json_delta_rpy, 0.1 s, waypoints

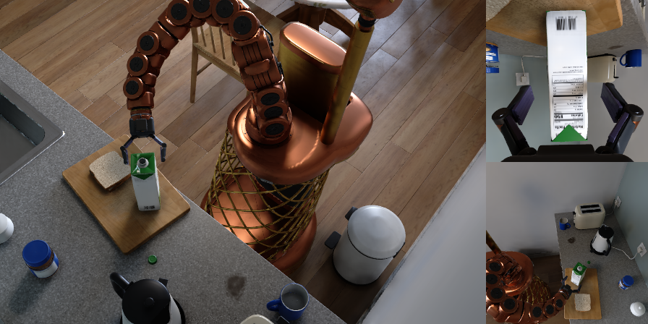R 483 -144 148, 61 66 -45, -74 67 -1, 96. Camera 1008 565 1524, -44 -30 -84, -64 77 6

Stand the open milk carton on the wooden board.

{"arm": {"position": {"x": -12.4, "y": -14.5, "z": 16.6}, "rotation": {"roll": 1.7, "pitch": -1.0, "yaw": 0.5}}}
